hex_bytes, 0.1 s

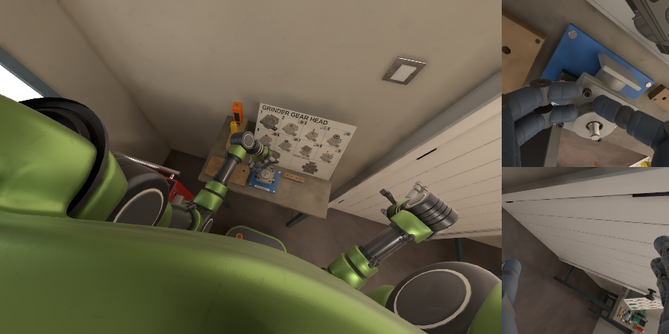R 544 676 171, 59 64 48, 50 -77 41, 126, tips 0 -75 146, 12 74 147, -12 74 147. L 53 852 373, 8 99 -15, 98 -5 18, 12, tips 0 15 130, 12 -14 131, -12 -14 130. Base. Head 20 66. Camera 918, 0 91 41, 100 0 0

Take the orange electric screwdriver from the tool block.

8008008008008008000008008008008008008008008008007F67F87B7800800800E77800800800800800800800800800800800800800800
